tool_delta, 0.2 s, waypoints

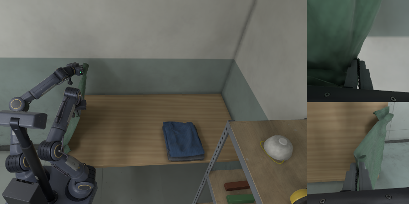R -361 1142 1047, -4 96 29, -99 0 -13, 4. L -404 1110 1468, 46 29 84, -88 0 48, 3. Base. Camera 1603, 6 70 72, 100 -8 0

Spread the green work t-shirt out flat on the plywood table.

R500501500500500500496 L500501500500500500497 B516453499
